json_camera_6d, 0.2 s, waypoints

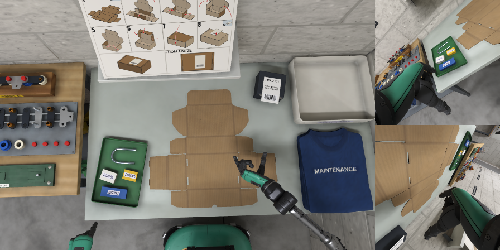R 244 125 1063, 3 -84 55, -95 15 29, 72, tips 15 -12 123, 16 105 124, 6 43 74, -10 40 66, -21 39 60. L -337 421 981, 0 20 98, 3 98 -20, 72, tips 15 12 123, 15 -105 124, 6 -44 75, -10 -40 66, -21 -39 60. Base. Camera 1211, 0 -20 -98
{"right": {"position": [0.244, 0.125, 1.063], "rotation": [0.321, 0.528, 0.786, -0.946, 0.150, 0.286], "gripper": 0.072, "thumb": [0.015, -0.012, 0.123], "index": [0.016, 0.105, 0.124], "middle": [0.006, 0.043, 0.074], "ring": [-0.010, 0.040, 0.066], "little": [-0.021, 0.039, 0.060]}, "left": {"position": [-0.337, 0.421, 0.981], "rotation": [1.000, -0.029, 0.004, 0.029, 0.979, -0.200], "gripper": 0.072, "thumb": [0.015, 0.012, 0.123], "index": [0.015, -0.105, 0.124], "middle": [0.006, -0.044, 0.075], "ring": [-0.010, -0.040, 0.066], "little": [-0.021, -0.039, 0.060]}, "base": [0.000, 0.000, 0.000]}

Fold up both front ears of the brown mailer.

{"right": {"position": [0.266, 0.159, 1.091], "rotation": [0.209, 0.773, 0.599, -0.976, 0.127, 0.176], "gripper": 0.072, "thumb": [0.015, -0.012, 0.123], "index": [0.015, 0.106, 0.124], "middle": [0.006, 0.043, 0.074], "ring": [-0.010, 0.040, 0.066], "little": [-0.021, 0.039, 0.060]}, "left": {"position": [-0.338, 0.421, 0.981], "rotation": [1.000, -0.029, 0.005, 0.029, 0.979, -0.200], "gripper": 0.072, "thumb": [0.015, 0.012, 0.123], "index": [0.015, -0.106, 0.124], "middle": [0.006, -0.044, 0.074], "ring": [-0.009, -0.040, 0.066], "little": [-0.021, -0.039, 0.060]}, "base": [0.000, 0.000, 0.000]}
